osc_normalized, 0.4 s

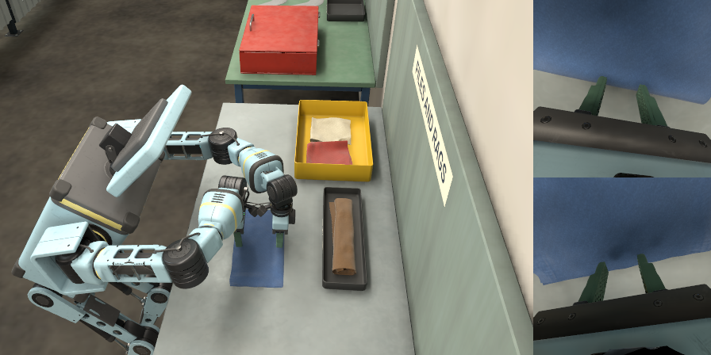R 482 -11 42, 4 -1 -100, 5 -100 1, 45. L 609 -1 38, -4 0 -100, -6 100 0, 46. Base. Camera 706 -1137 1276, -9 75 -65, 100 9 -3

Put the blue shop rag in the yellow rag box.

[0.000, 0.000, 0.000, 0.000, 0.000, 0.000, 0.19, -0.001, -0.006, -0.116, 0.000, 0.000, 0.000, 0.17, 0.000, 0.000, 0.000]
